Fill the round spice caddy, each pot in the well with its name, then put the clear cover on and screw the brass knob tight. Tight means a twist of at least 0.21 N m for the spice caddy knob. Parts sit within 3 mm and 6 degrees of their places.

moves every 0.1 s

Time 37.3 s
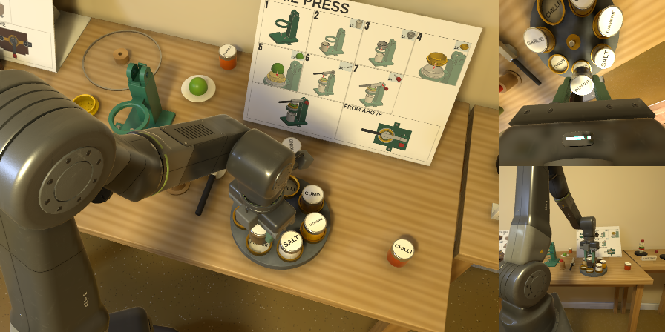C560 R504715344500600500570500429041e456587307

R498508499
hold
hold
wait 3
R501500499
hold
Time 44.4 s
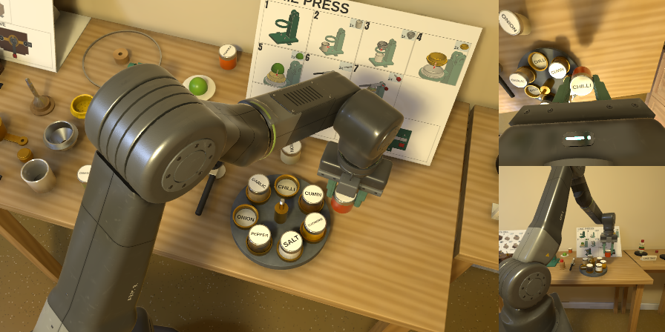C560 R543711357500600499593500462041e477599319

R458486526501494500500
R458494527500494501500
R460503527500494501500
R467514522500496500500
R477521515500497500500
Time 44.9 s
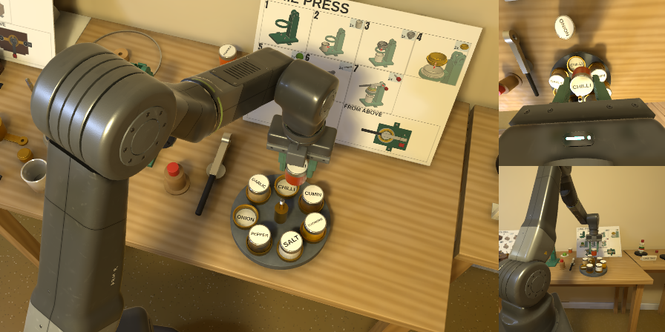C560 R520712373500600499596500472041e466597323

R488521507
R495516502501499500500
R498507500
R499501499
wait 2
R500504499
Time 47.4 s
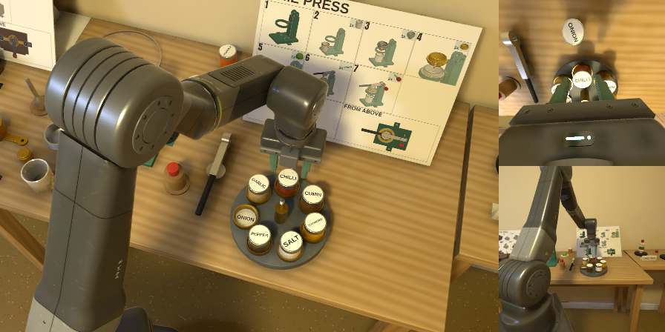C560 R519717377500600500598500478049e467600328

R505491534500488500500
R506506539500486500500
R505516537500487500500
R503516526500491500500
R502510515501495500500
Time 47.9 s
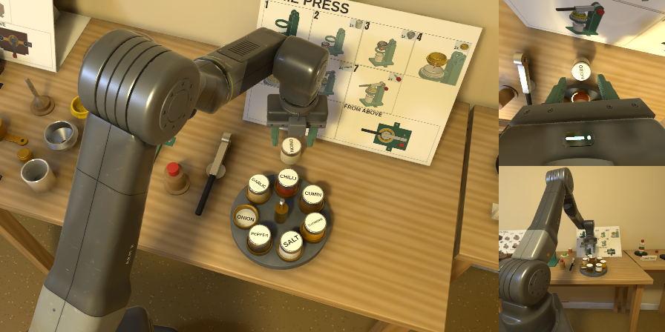C560 R521721394500600499600500498060e470609339

R501503506
hold
hold
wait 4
R499499498
hold
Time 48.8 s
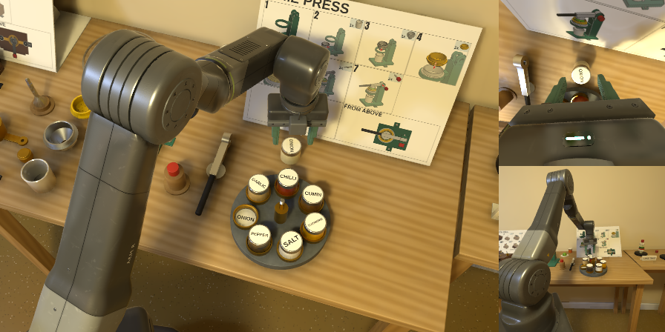C560 R522722396500600500600500500060e470610341

R499499499
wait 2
R499503499
R499508499
R499516499
R498520500500500500469
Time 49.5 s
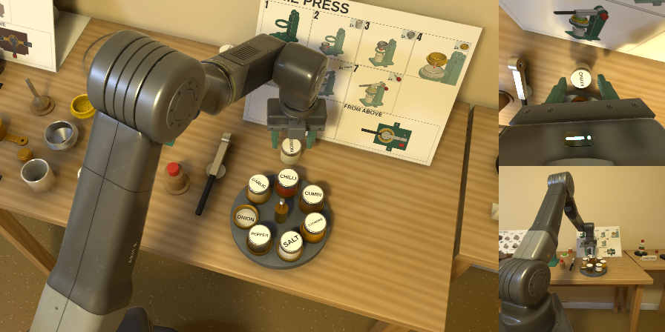C560 R521728396500600500600500500060e471611342

R499518500
R499511499
R499505498
hold
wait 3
R499495499
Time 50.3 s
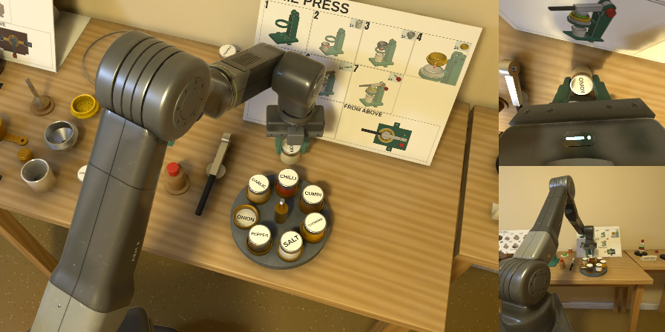C560 R521732396500600500600500500041e472614344

R499487498
R495475495500499500500
R489467491500497500500
R481463484500496500500
R476464477500495500500
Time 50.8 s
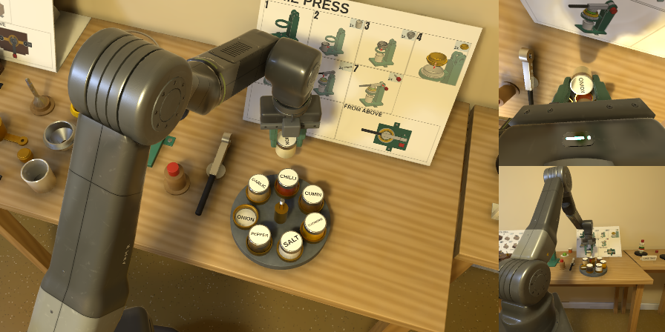C560 R517719393500600500600500504041e467605337

R475469469500493500500
R475475464500492500500
R477482460500493500500
R478488457499493500500
R480496455499493500500
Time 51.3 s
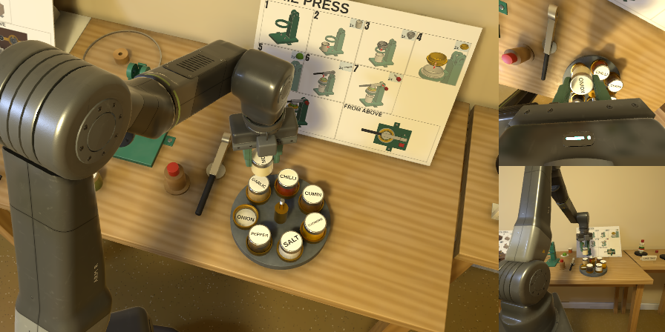C560 R505708375500600500599500515041e456591318

R481504456500494501500
R485515465500495501500
R490522476500496500500
R495521488
R498514495499499500500
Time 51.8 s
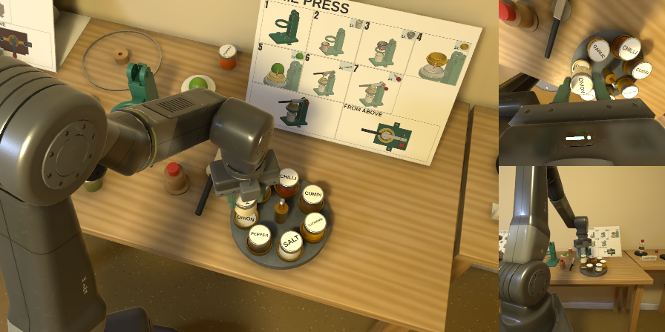C560 R497715357500600500597500525041e453589313

R500507498
R500502499
hold
hold
R500504499
R500509500
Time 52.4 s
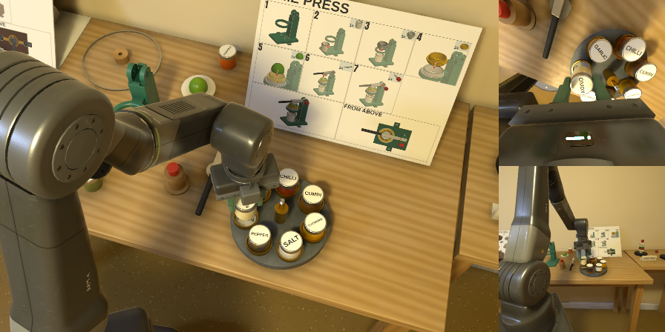C560 R497718357500600499597500526041e454590315

R500515500
R499517500
R499515499
R500511499501500500515
R500506499501500500508
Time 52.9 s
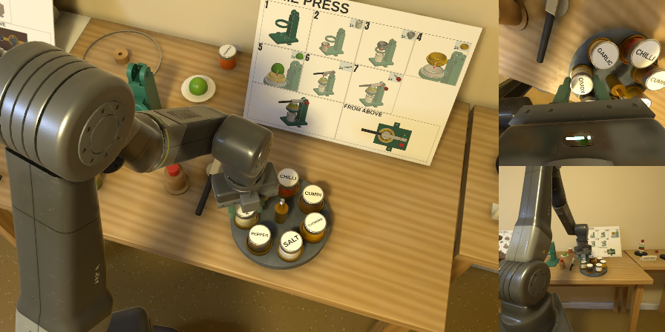C560 R497726357500600500597500526041e458593320

hold
R499500499
hold
hold
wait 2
R500493499
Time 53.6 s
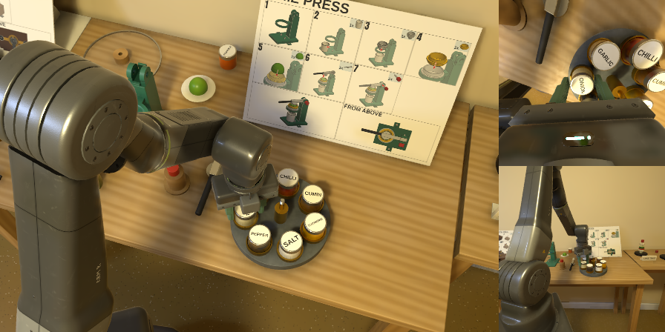C560 R497727357500600500597500526049e458593321

R500485499
R498479503
R495477510500499500505
R489480524
R484485536500499500500
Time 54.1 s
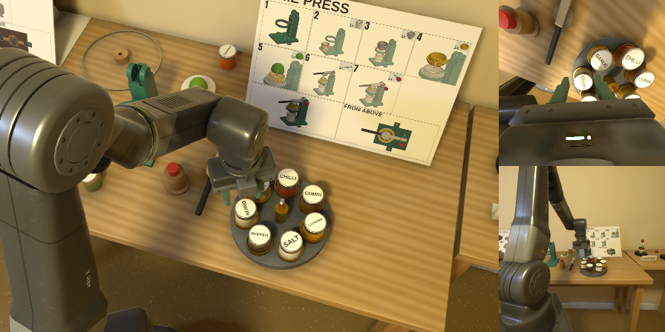C560 R495717363500600500596500527049e453590316

R481488544500498500500
R479489547500497500500
R479490547500497500500
R480491547500497500500
R480491547501497500500
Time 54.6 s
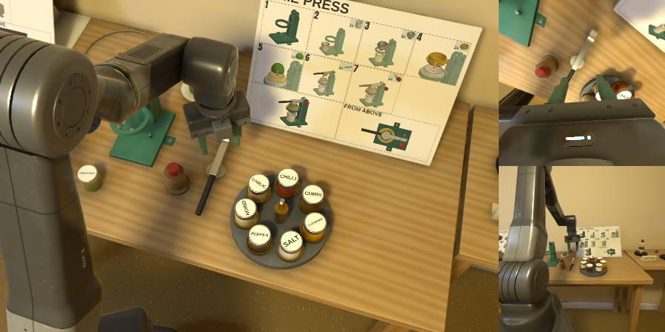C560 R485711386500600499595500531054e448594327

R480491548501497500500
R481492548501497501500
R482493548500497501500
R483493549500497500500
R483494549501496500500
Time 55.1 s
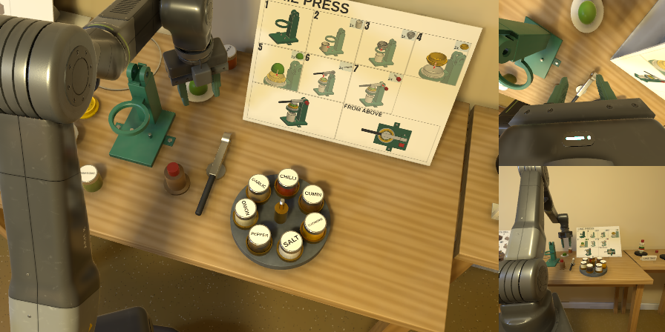C560 R474707415500600499593500537054e444602341

R481495548501496500500
R479497546501497500500
R472502542501497500500
R465508537501497500500
R461512532500497500500
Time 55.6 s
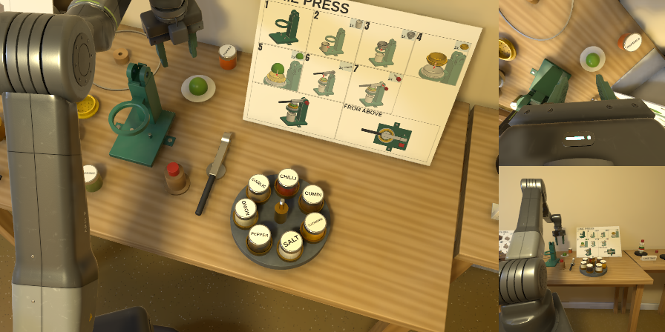C560 R462707438500600500591500542054e438615356

R459514529500497500500
R459516528501497501500
R459517527501497501500
R459518526500497500500
R459519525501497500500
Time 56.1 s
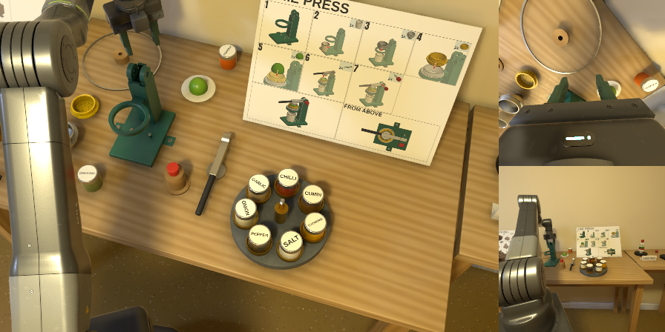C560 R437716455500600499588500548054e427630368

R462520523501498500500
R467519520
R477516514500499500500
R488512507
R496506502
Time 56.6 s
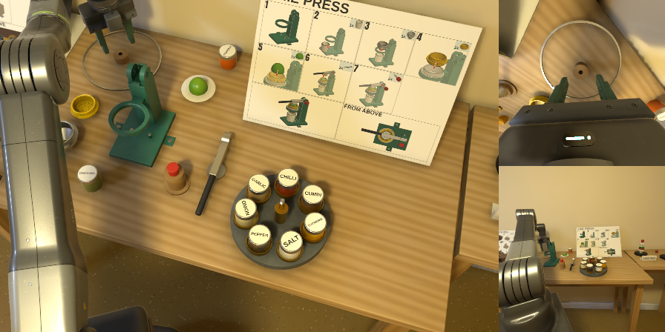C560 R422726465501600499587500550054e418645375

hold
hold
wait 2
R501499499
R502499499
hold
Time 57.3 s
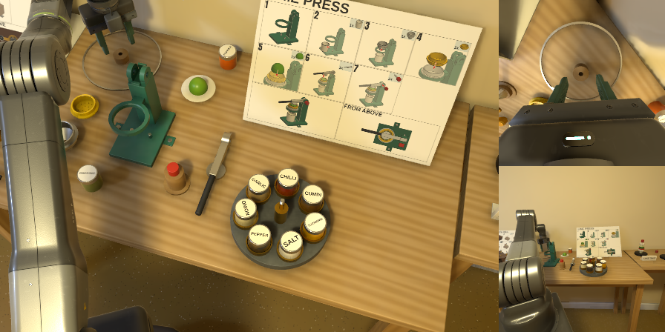C560 R422727465500600499587500550054e418646375

hold
hold
R499504499
R498509499
R498516499
R499520500501500501469
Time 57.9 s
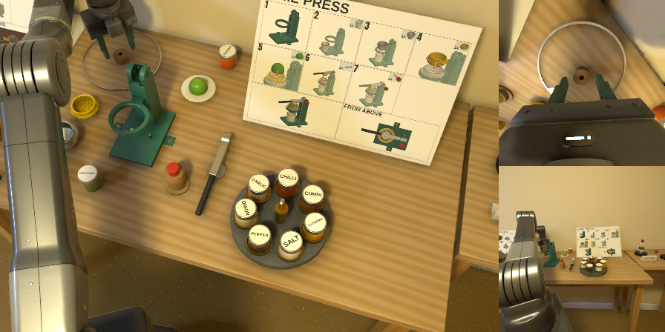C560 R421732465500600500587500550054e418647376

R500518499
R501512499500500500500
R500505499
R500501499
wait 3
R500494499
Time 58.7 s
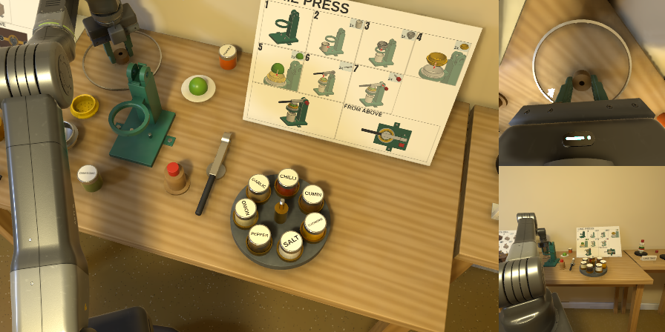C560 R421736465500600500587500550035e418650377

R500486499
R500472499
R500464498
R501469498
R501479499
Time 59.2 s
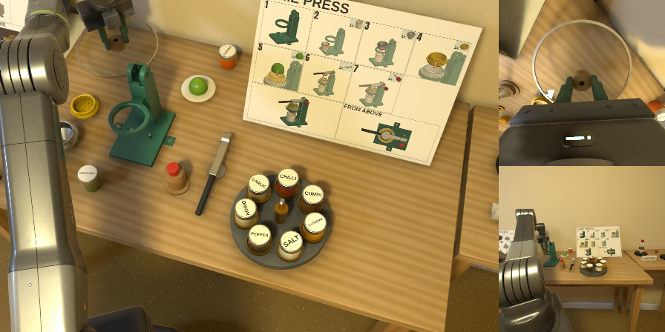C560 R421724465500600500587500550035e418644374

R500490500
R500496499
hold
hold
R501491499
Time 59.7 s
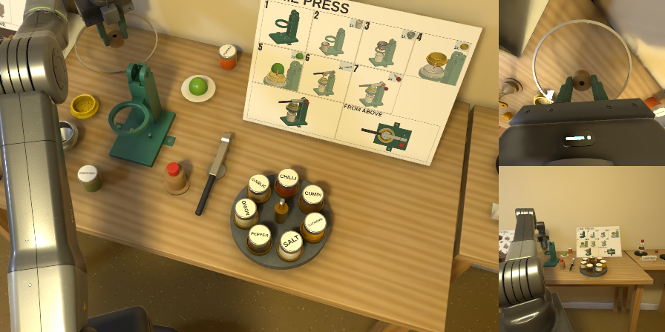C560 R421721465500600500587500550035e418644374

R501482497500499500500
R503468494
R505457489500499500500
R509450484500498500500
R512449478500498500500
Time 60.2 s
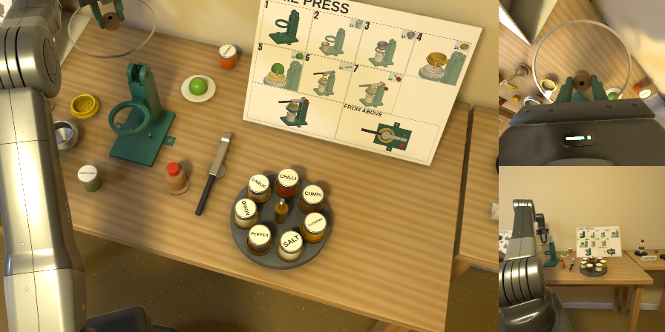C560 R423703461500600500586500552035e420633369

R515451474500498500500
R518454471500498500500
R522458468500498500500
R525463465499498500500
R529471462499497500500
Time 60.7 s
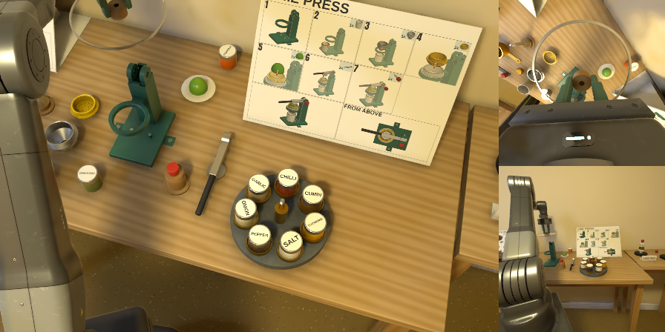C560 R436678443500600500583500556035e426612353

R533480460500497500500
R537490459500497500500
R539499459500497500500
R539507460499497500500
R539511461499497500500
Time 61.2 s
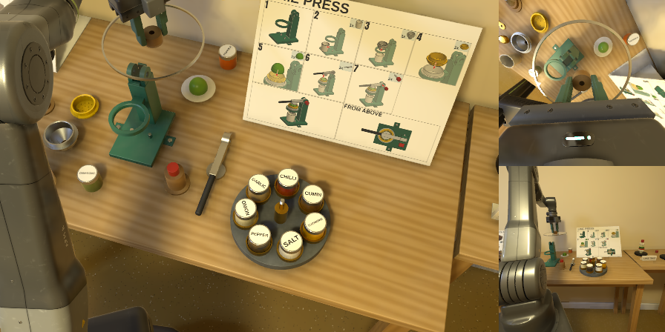C560 R456677422499600500580501560035e435598335

R539513461500497499500
R538512460500497499500
R537509458500497500500
R536507457500497500500
R535507457
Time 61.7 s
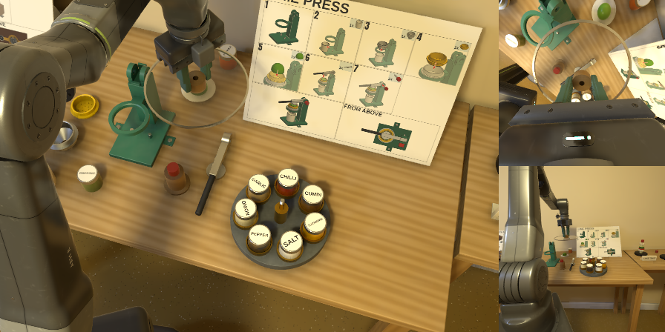C560 R477683400499600500576500565035e442591322

R535509457499498499500
R535512457499497500500
R535514458500497500500
R535517459500498500500
R534518460500498499500
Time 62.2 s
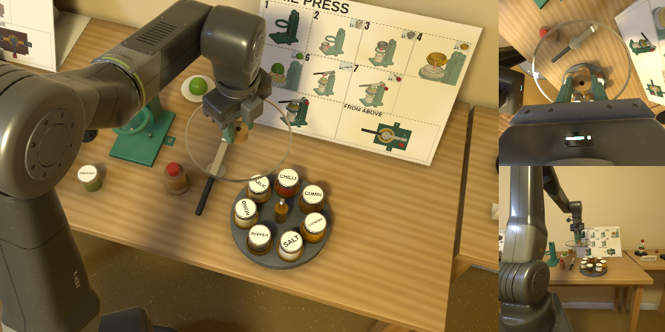C560 R496692378499600500573501568035e448588313

R534520461500498499500
R534522462500498500500
R532523464500498500500
R528522468
R519518477499499499500
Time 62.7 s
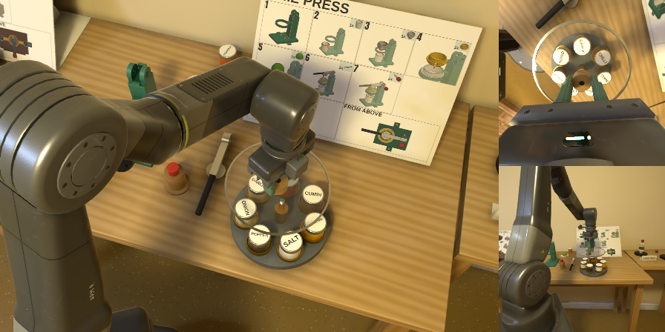C560 R513704359499600500571500570035e457589311

R510513487
R504506494
hold
hold
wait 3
R498499500
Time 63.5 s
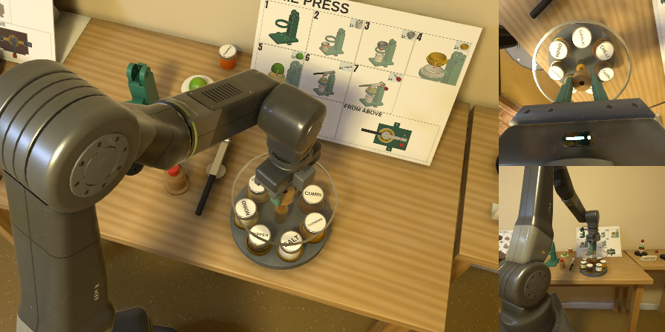C560 R515707357500600499571500571035e460590312

hold
hold
hold
R499502498
R499506498
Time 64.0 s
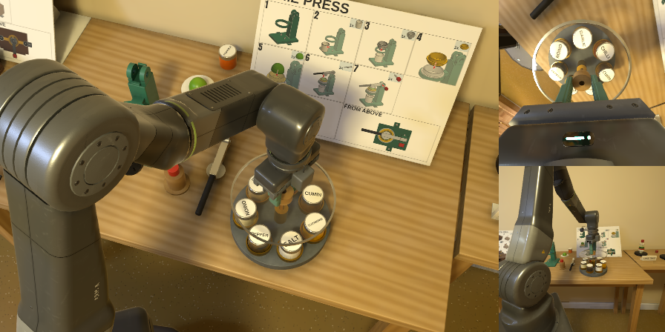C560 R515707357500600499571500571035e460590312

R499510498
R499512498
R499512499
R500512499
R500512499
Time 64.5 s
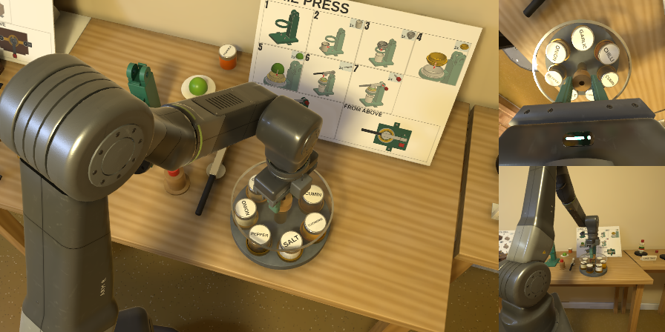C560 R515715357500600499571500571035e462592315

R500512499
R499510499
R499507499501500500514
R499504498500500500509
R499501498500500500500
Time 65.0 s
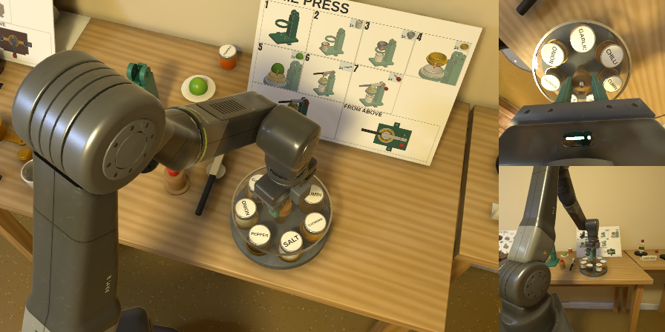C560 R515719357500600500571500571035e464594318

hold
R500499499
hold
hold
hold
R499492499
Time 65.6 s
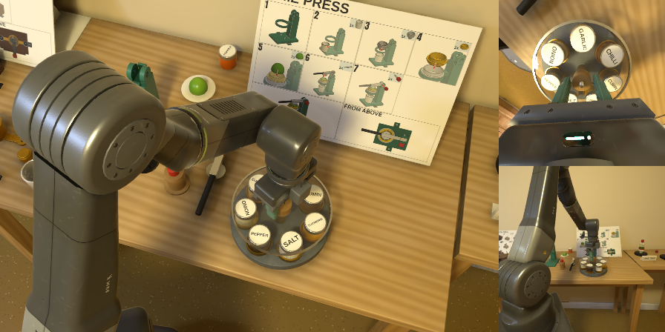C560 R515719357500600500571500571044e464594318

R499485499
R496478500
R490476502500500500507
R474482505
R460491509500499500500
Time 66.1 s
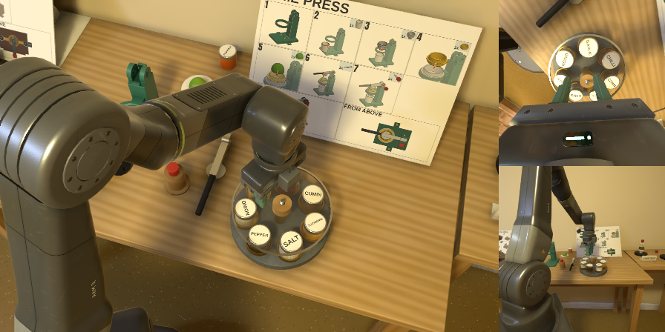C560 R507709359500600500570500571044e457589312

R451496512
R447497512500499500500
R446498512
R446499513500499501500
R446500513500498501500
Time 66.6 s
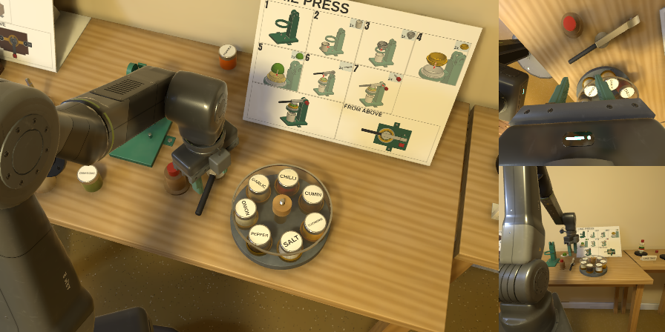C560 R478708366500600499569500573051e444586309

R446500513
R446500513501498500500
R446501513
R446501513500498501500
R447501513
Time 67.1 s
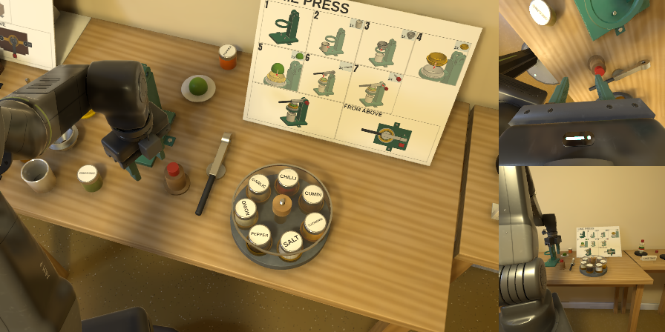C560 R449708373501600499566500575051e433585309

R447501513500498501500
R446502513
R446503515501498501500
R447503516
R448504515500499501500
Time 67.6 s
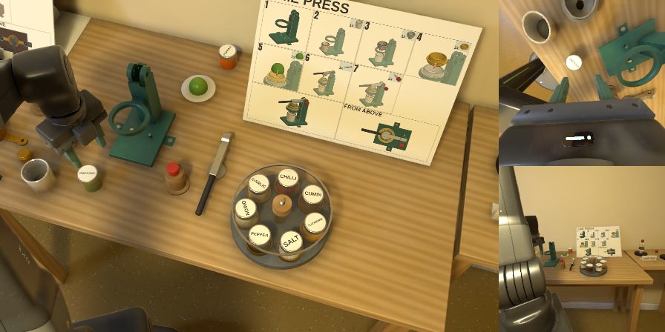C560 R419710381501600500564500577051e423587314

R448505516500498501500
R448507517
R448508517500499501500
R449511517500499501500
R451516517501498501500
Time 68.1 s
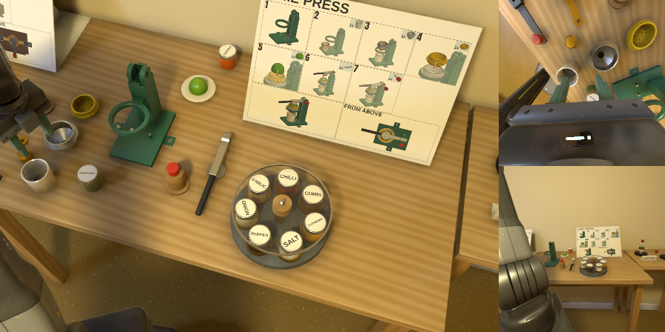C560 R391715390500600499562500578051e409593323

R458523515
R467527511
R481525507
R492518503
R499509500
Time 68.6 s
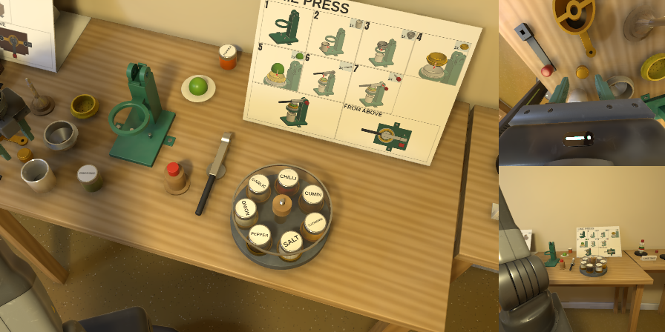C560 R378727395500600500561500579051e398602332

R501502499500499500500
hold
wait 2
R502500500
R503500500
hold
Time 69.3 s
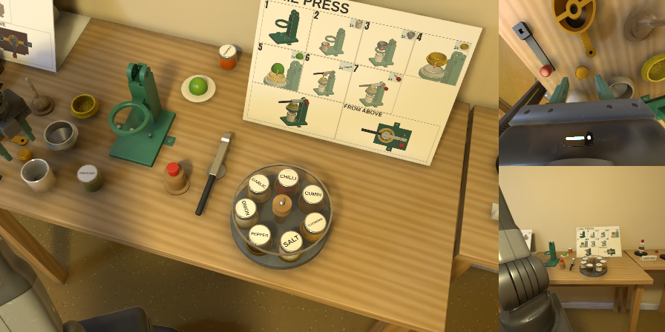C560 R379727395500600500561500580051e398603333

R502499499
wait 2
R501504500
R501509500
R500516500
R499520501500500500467
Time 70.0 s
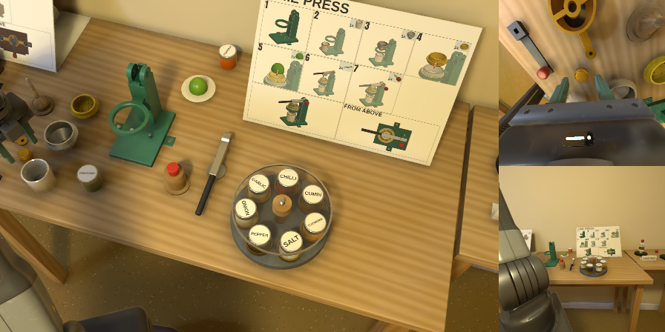C560 R379731395500600500561500580051e397604335

R500518500
R501512500
hold
R501501499
hold
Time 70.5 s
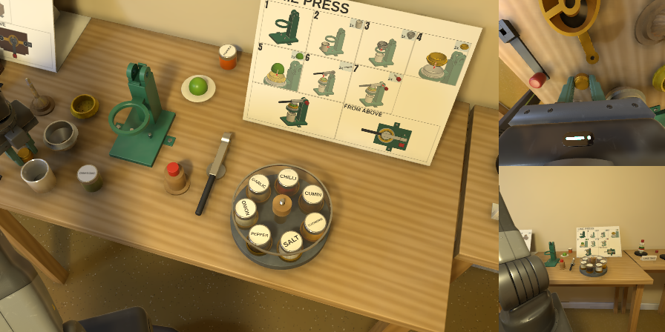C560 R378737395500600500560500580029e395608338

hold
hold
R501493499
R501484499
R501473500
R501466500
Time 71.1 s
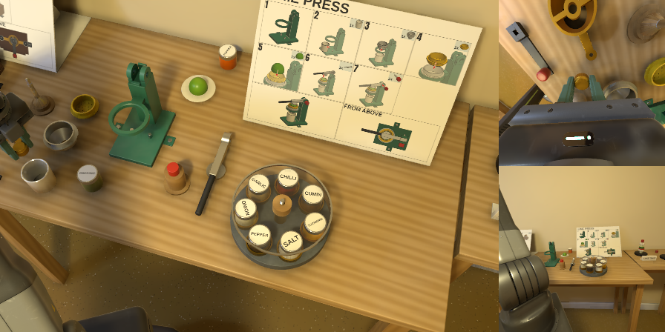C560 R378729395500600500560500580029e397604335

R501470499
R501479499
R501490500
hold
hold
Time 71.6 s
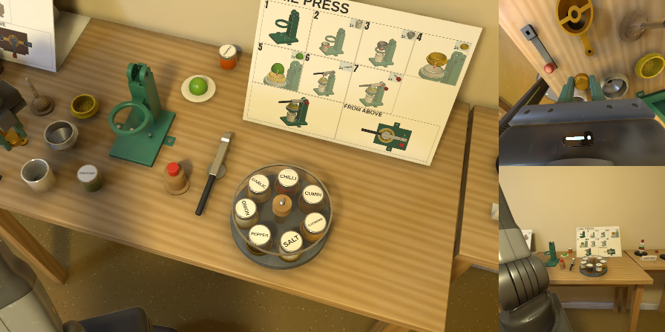C560 R378722395500600500560500580029e399600330

R501499499
R502498499
R507496498
R515494496500498501500
R527490492500496501500
R538487489500494500500
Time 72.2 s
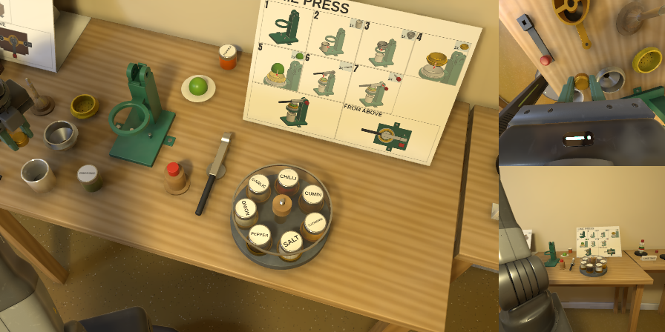C560 R384719394500600500558501581029e404598328

R546485487500492500500
R550485486500490500500
R551485486500488499500
R551486486500487499500
R551486486500487499500
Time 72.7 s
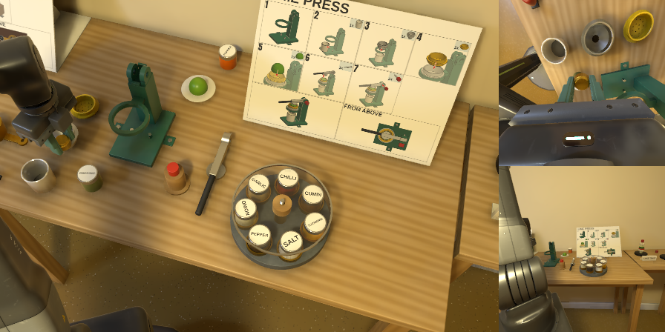C560 R411712387500600500541500591029e418590319

R551487486500486500500
R552489486500486500500
R552490487500485499500
R552492486500484499500
R552494485500484499500
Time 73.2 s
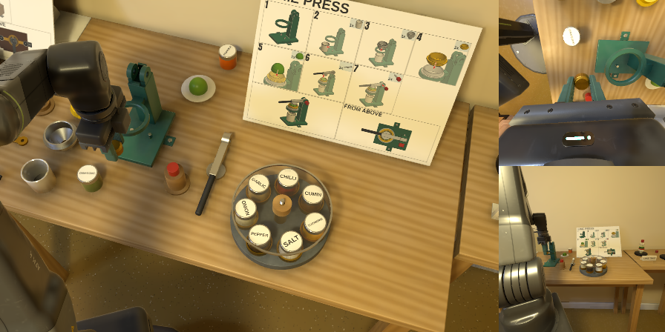C560 R438706380500600500514500599029e429586311

R552497484500485499500
R552499484499485500500
R552499484499484500500
R552499484500484499500
R552498483500485499500
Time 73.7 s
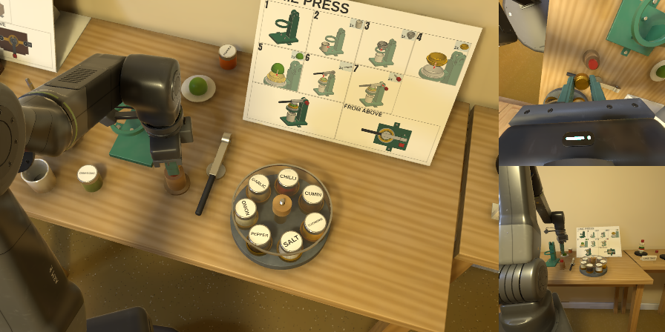C560 R464705372499600500488500599029e439585308

R552498484500486499500
R553499485500487499500
R553500484500487500500
R552500484500488500500
R551500485500489499500
